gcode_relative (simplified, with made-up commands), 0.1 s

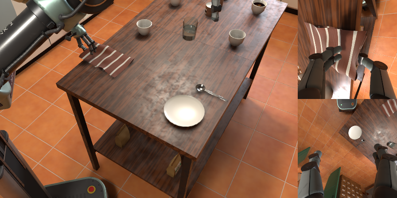R 623 -14 591, 0 0 -100, 0 100 0, 126, tips 0 -75 146, 12 74 147, -12 74 147. L 287 562 23, 36 -38 -85, -58 62 -52, 29, tips 0 25 145, 12 -21 146, -12 -22 147. Camera 357 -608 951, 13 64 -76, 98 -21 -1

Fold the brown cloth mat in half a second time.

T2 G91 G1 X-1.6 Y1.1 Z-0.5 A0.0 B0.0 C0.0 S20.7
T2 M100 (thumb) 0.0 -1.4 0.0
T2 M100 (index) 0.0 1.4 0.0
T2 M100 (middle) 0.0 1.4 0.0
